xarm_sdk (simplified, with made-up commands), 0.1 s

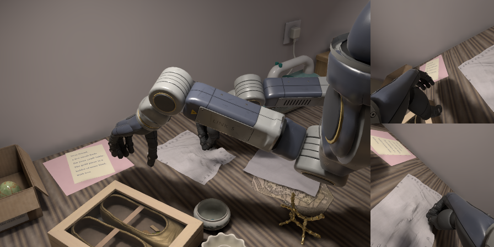R 575 -18 15, 4 0 -100, 100 1 4, 0, tips 14 46 124, 21 51 126, 4 45 125, -12 47 122, -27 49 110. L 561 212 99, 3 1 -100, -98 -19 -3, 54, tips 15 -13 124, 21 -81 125, 4 -81 125, -12 -82 122, -27 -84 109. Camera -20 550 572, 67 -55 -51, -64 -77 -2
right.set_servo_cartesian([574.9, -17.7, 14.9, 177.8, -0.1, 90.8])
right.set_gripper_position(0)
right.move_thumb(14.2, 46.2, 123.5)
right.move_index(20.9, 51.4, 126.0)
right.move_middle(4.4, 45.5, 124.7)
right.move_ring(-12.4, 47.1, 122.0)
right.move_little(-27.3, 49.2, 109.6)
left.set_servo_cartesian([561.1, 211.9, 99.2, -178.0, 0.1, -78.8])
left.set_gripper_position(475)
left.move_thumb(15.1, -12.6, 124.4)
left.move_index(21.0, -81.2, 125.4)
left.move_middle(4.1, -81.4, 125.4)
left.move_ring(-12.4, -82.0, 121.6)
left.move_little(-27.4, -83.6, 109.4)

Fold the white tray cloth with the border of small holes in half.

right.set_servo_cartesian([574.8, -18.0, 14.5, 177.9, 0.0, 90.7])
right.move_thumb(17.8, 67.8, 112.5)
right.move_index(19.5, 35.8, 119.4)
right.move_middle(4.7, 41.2, 121.9)
right.move_ring(-12.4, 48.5, 122.0)
right.move_little(-27.8, 50.7, 109.6)
left.set_servo_cartesian([561.1, 211.9, 99.0, -178.0, 0.1, -78.8])
left.set_gripper_position(476)
left.move_thumb(15.3, -12.6, 124.4)
left.move_index(20.9, -81.3, 125.4)
left.move_middle(4.1, -81.6, 125.4)
left.move_ring(-12.4, -81.5, 121.6)
left.move_little(-27.4, -84.3, 109.7)
